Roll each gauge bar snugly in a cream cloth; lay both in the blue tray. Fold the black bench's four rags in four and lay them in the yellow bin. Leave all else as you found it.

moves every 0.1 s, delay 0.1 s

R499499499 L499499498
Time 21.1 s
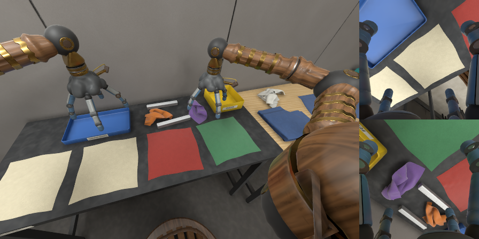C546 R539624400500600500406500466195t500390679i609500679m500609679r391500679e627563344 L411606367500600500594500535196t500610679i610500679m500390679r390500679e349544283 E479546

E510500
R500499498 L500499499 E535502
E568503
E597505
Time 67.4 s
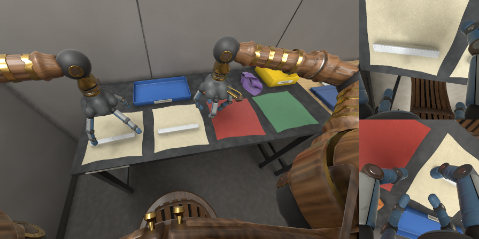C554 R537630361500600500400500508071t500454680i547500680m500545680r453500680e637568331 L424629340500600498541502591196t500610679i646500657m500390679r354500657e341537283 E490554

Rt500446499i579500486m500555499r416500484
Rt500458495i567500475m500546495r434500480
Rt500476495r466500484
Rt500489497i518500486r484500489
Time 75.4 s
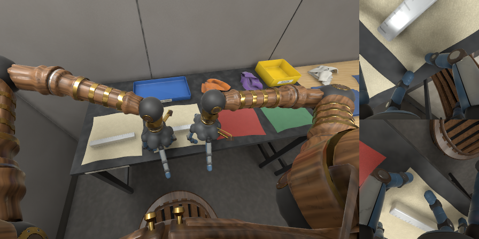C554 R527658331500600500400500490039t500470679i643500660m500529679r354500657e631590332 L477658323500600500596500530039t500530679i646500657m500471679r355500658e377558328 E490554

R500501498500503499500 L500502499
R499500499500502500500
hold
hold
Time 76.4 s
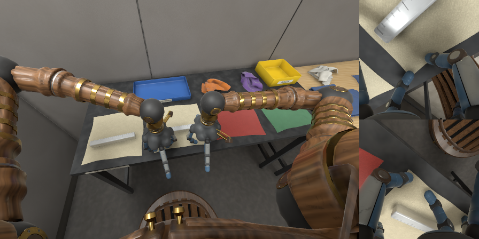C554 R528659331500600500400500494039t500470679i643500660m500529679r354500657e631591332 L477659323500600500595500530039t500530679i646500657m500471679r355500658e378558328 E490554

R499500499
L500501499
R499501499
L499501499
hold
Rt500499500 Lt500501500
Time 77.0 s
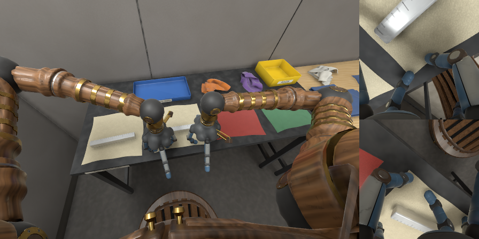C554 R527659331500600500400500494039t500470679i643500660m500529678r354500657e631591333 L477659323500600500596500530039t500529678i646500657m500471678r355500658e377559328 E490554

Lm500499500
hold
Lm500498501
Rt500502500i503500497m500498500 Lt500498501m500501501
Rt500504500m500496500 L500501499t500496501m500503501
R498501499 L501501499t500496500m500504500
R497501499t500504500m500496500 L501502499t500494500m500505500
Rt500504500m500496500 L501502499t500494500m500505500
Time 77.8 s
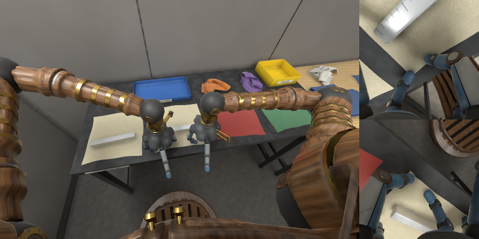C554 R527660331500600500400500494033t500474678i642500661m500527679r354500657e631591333 L477659323500600500595500530034t500527679i646500657m500474679r355500658e378559328 E490554

R498501498m500496500 L500501499t500499500m500504500
R498501498t500504500m500495500 L500502499t500502499m500505500
R498501498 L501502499m500505500
R498501499t500503501m500495500
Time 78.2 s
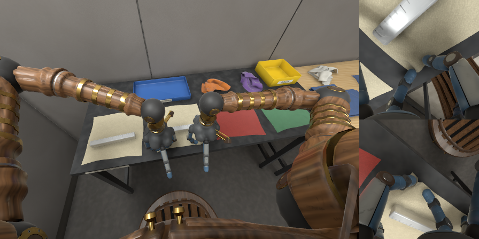C554 R526659331500600500400500494023t500479678i642500661m500522679r354500657e630591334 L478659323500600500595499530024t500524678i646500657m500481678r355500658e379559329 E490554

R498501499t500503501m500496501 L501501499t500501501m500504501
R498502498t500504501m500496501 L502501499t500501501m500503501
R498502498t500504500m500495500 L502502499m500504501
R498502498t500504500m500495500 L502502499m500504500
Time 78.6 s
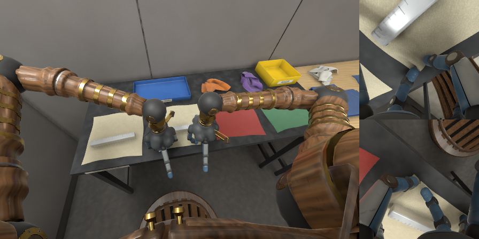C554 R525659331500600500400500494013t500484679i642500661m500517679r354500657e629592334 L479659323500600500595500530019t500524678i646500657m500486678r355500658e380559330 E490554

R498502499t500504500m501495500 Lm500504501
R498501499t500504500m501496500 L501502499m500504501
Rt500504500m501496500 Lm500503501
R499502498t500504500m500495500 Lm500504503
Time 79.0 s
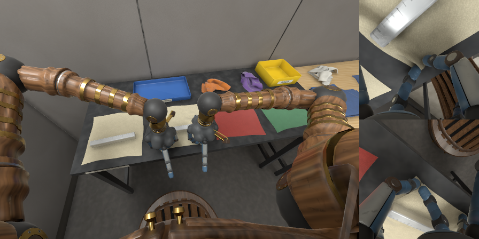C554 R525659331500600500400500494002t500490678i642500661m500511679r354500657e628592335 L479660324500600500595500530012t500524678i646500657m500493678r355500658e380559330 E490554

Rt500504500m501500500 Lm500504502
R500502498t500505497i503500497m500492496r501500501 L500502499t500496498m500506497
Rt500516490i500500499m500477485r506500505 Lt500485493i496500503m500517486r503500502
R499502499t500524483i497500503m501465474r507500506 Lt500477487i493500506m500528475r506500505
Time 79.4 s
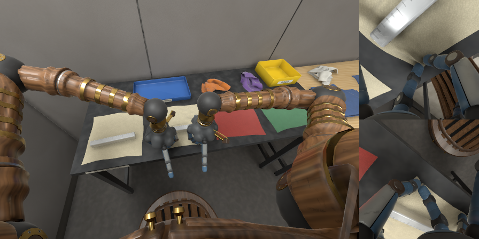C554 R525659331500600500400500494000t500492679i642500661m499511680r354500657e628592335 L480659324500600500595500530004t500524678i646500657m500501678r355500658e380559330 E490554

Rt500527481i494500505m500462470r508500506 Lt500477486i492500506m500530473r509500507
Ri494500505r508500506 Li492500506m500530474r507500505
Ri493500505m500462471r508500506 Li492500506r505500503
Ri494500504r508500505 Li492500505r501500501
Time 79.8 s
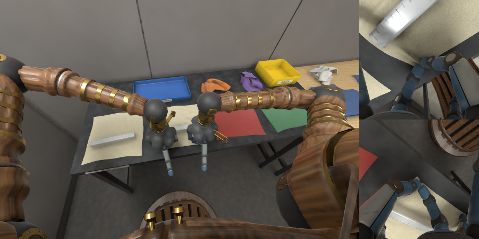C554 R524659330500600500400500494000t500492679i634500667m500510679r364500666e628592335 L480660324500600500595500530000t500520676i636500665m500501676r370500670e380560330 E490554

R500501498i496500503r508500505 L500499499i492500505r499500499
R499499499i495500503r508500505 L500497499i492500505
R499497500r508500505 L499495500i492500505
R499494501i499500501r509500505 L499493501i491500505
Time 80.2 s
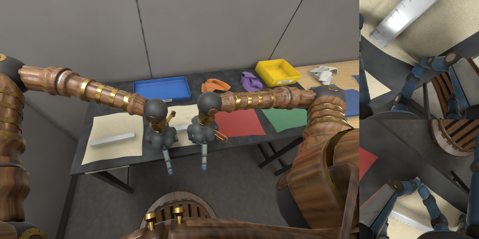C554 R524659330500600500400500494000t500491679i629500671m500510679r373500671e628592335 L480659323500600500595500530000t500520676i628500671m500501676r374500673e380559330 E490554

R499491502i497500501r507500504 L499491502i492500504
R498490504i497500501r505500502 L499489502i494500503r495500497
R498490505i498500501r503500501 L499489503i496500502
R498490506i495500502r502500501 L498490506i497500501
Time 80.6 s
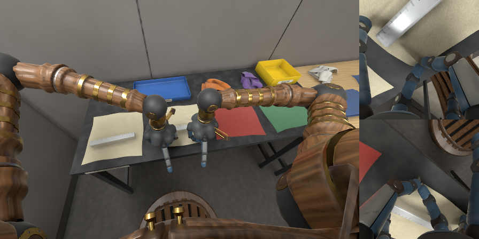C554 R524656332500600500400500494000t500491679i624500673m500510679r382500676e628590336 L479656325500600500596500530000t500520676i618500676m500501676r376500674e380557329 E490554

R498491507r502500501 L498491507
R498491507 L498491507
R498492507i495500502r501500500 L498492507
R498492508 L498492508
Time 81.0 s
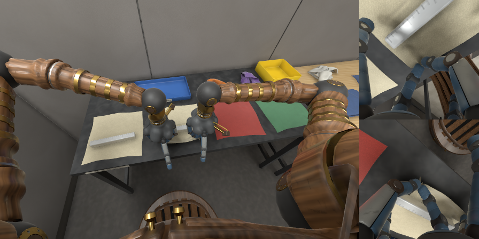C554 R524652335500600500400500494000t500491679i619500675m500510679r384500677e627587337 L479652328500600500595500530000t500520676i615500677m500501676r371500671e379554328 E490554

R498493508 L498493508
R498493509 L498493508
R498494509 L498494509
R498495509 L498495510
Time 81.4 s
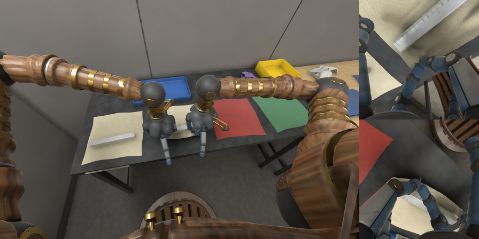C554 R523649339500600500400500494000t500491679i616500677m500510679r385500677e626585338 L478649332500600500596500530000t500520676i615500677m500501676r371500671e378552327 E490554

R498496510 L497495510
R497496510 L497495510
R497496509 L498496510
R498496508501500500500 L498497508
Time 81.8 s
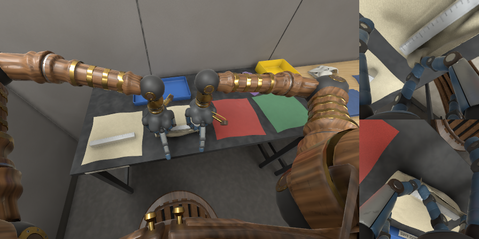C554 R522647344500600500400500494000t500491679i616500677m500510679r385500677e625584339 L477646337500600500595500530000t500520676i615500677m500501676r371500671e377550327 E490554

R498497507 L498497507
R498498504 L498498504
R499498502 L499498502
hold
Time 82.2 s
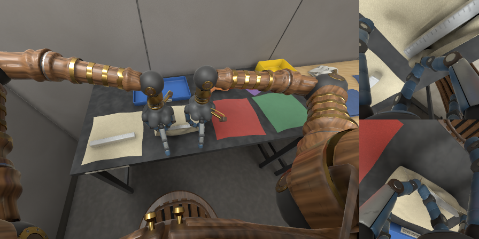C554 R521646348500600500400500494000t500491679i616500677m500510679r385500677e625583340 L477646340500600500596500530000t500520676i615500677m500501676r371500671e377550326 E490554

R500499500
hold
hold
hold
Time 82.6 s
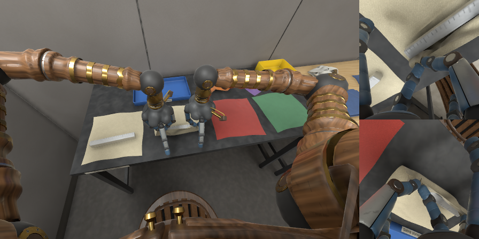C554 R522646348500600500400500494000t500491679i616500677m500510679r385500677e625583340 L477645341500600500596500530000t500520677i615500677m500501676r371500671e377550326 E490554

R499500500 L499500501
R499500503e497496502 L498501503
R498500505 L498501505
R498500506 L498501506
R499501507 L497501507
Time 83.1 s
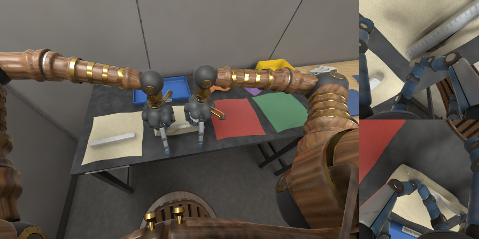C554 R521646350500600500400500494000t500491679i616500677m500510679r385500677e624582340 L476646343500600500595500530000t500520676i615500677m500501676r371500671e377551326 E490554

R499501509 L497502508
R499502509 L497502508
R498502508 L497503508
R498503507 L498504507
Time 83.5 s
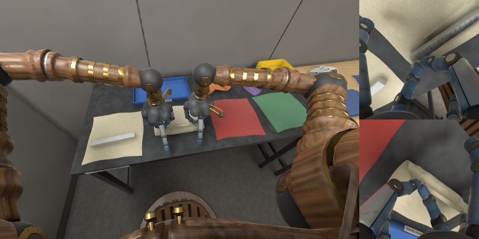C554 R521647354500600500400500494000t500491679i616500677m500510679r385500677e624582341 L475647346500600500595500530000t500520677i615500677m500501676r371500671e376551326 E490554

R498504507 L498504507
R498505506 L498505507
R498506506 L498506506
R499506505 L498506505
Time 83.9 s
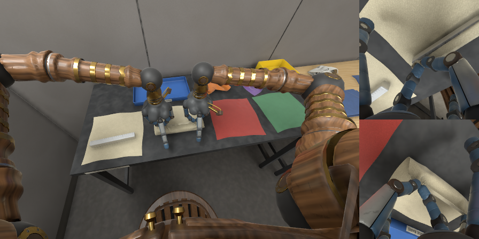C554 R520650358500600500400500494000t500491679i616500677m500510679r385500677e623584341 L475650350500600500596500530000t500520676i615500677m500501676r371500671e377553327 E490554

R499506505 L498507505
R499507505 L499508505
R499508504 L499508504
R499508502 L499508503
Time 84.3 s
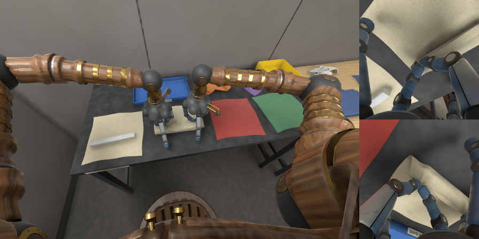C554 R520652360500600500400500494000t500491679i616500677m500510679r385500677e622585341 L474653353500600500596500530000t500520676i615500677m500501676r371500671e377555327 E490554

R499509501 L498511502t500479487
R499509501 L499513500
R499508500 L500512498
R500504499 L500506498
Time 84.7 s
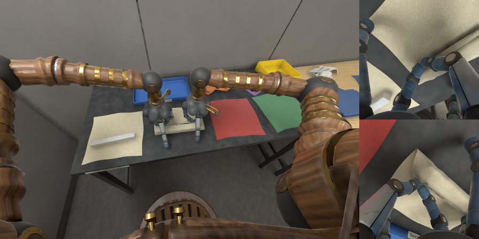C554 R520656362500600500400500494000t500491679i616500677m500509679r385500677e622587341 L474656354500600500596500530000t500520676i615500677m500502676r371500671e377557328 E490554

R500502497
L500503498
hold
hold
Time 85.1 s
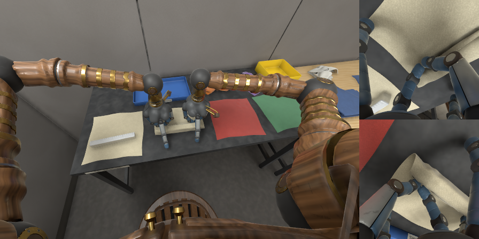C554 R520658361500600500400500494000t500491679i616500677m500509679r385500677e622588341 L474658354500600500596500530000t500520677i615500677m500502675r371500671e377558328 E490554

hold
hold
L500499499
hold
hold
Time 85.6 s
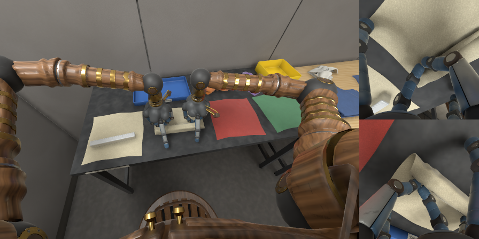C554 R520658361500600500400500494000t500491679i616500677m500510679r385500677e622588341 L474657354500600500596500530000t500520677i615500677m500502675r371500671e378558328 E490554

hold
L499499499
hold
L500500499
hold
L499499499
L499499499
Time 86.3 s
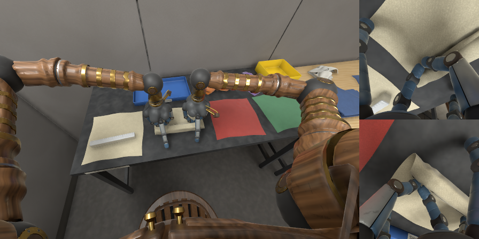C554 R520658361500600500400500494000t500491679i616500677m500510679r385500677e622588341 L474657354500600500596500530000t500520677i615500677m500502676r371500671e378558328 E490554

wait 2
Lm500529476
Rt500518486i507500497m500472479r493500497 L500501498t500483491i507500497m500519484r496500497
R499500500t500500495i517500491m500494493r480500489 L500503498t500494498i520500489m500495497r495500496
Rt500487499i522500487m500512499 Lt500503502m500477503r486500489
Rt500484501m500517501r481500487 L499502498t500506503i520500487m500474504
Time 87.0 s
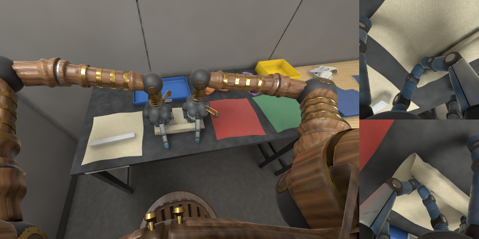C554 R520658361500600500400500494000t500490678i623500674m500509678r377500674e622588341 L474657354500600500596500530000t500519677i623500674m500500675r371500671e377558328 E490554

Rt500485503i515500488m500518504r485500489 Lt500508503i515500489m500473505
Rt500494501m500509502 Lt500503501m500482503
Rt500499500m500502501 Lm500489502r495500496
Rt500501500 Lm500495501r495500496
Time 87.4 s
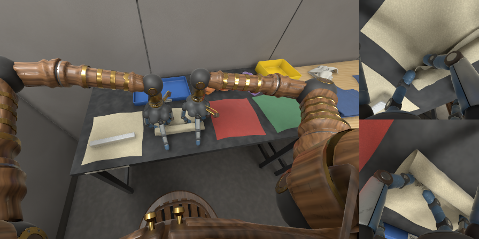C554 R520658361500600500400500494032t500474679i643500660m500525679r356500659e622588341 L474658354500600500596500530033t500525679i644500659m500472679r360500663e377558328 E490554

Rt500501500 Lt500496498m500504498r495500495
Lt500492496i497500502m500513495r499500499
L500499500t500487494i494500505m500520491r505500504
R499499500 Lt500487493i492500506m500521489r508500506
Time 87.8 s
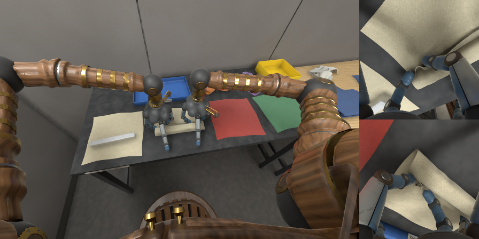C554 R520658361500600500400500494030t500475679i646500657m500525679r354500658e622588341 L474658354500600500596500530029t500521677i645500659m500473678r356500659e377558328 E490554

Lt500493496i492500506m500512494r508500506
Lt500499500i492500506m500502500r508500506
Lt500502502i492500505m500497503r508500505
Lt500504503i492500505m500495504r508500505
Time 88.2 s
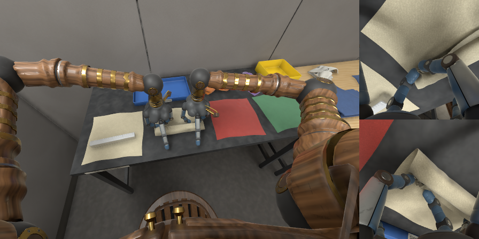C554 R520658362500600500400500494030t500475679i646500657m500525679r354500658e622588341 L474658354500600500596500530005t500512673i635500666m500488671r365500666e378558328 E490554

L499499500t500504503i492500505m500494504r508500505
Li492500505m500495503r508500505
L499500499t500502502i496500502m500496503r503500502
Li503500498m500496502r497500498
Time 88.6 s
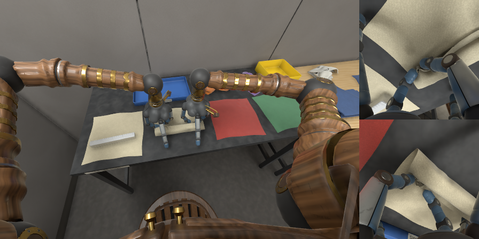C554 R520658362500600500400500494030t500475679i646500657m500525679r354500658e622588341 L474658354500600500596500530015t500516676i625500672m500482675r375500673e378558328 E490554

Lt500501501i508500495r492500495
Li510500494m500498501r490500493
Lt500501501i509500494r490500494
R500498499 L500498499i508500495m500499501r492500494
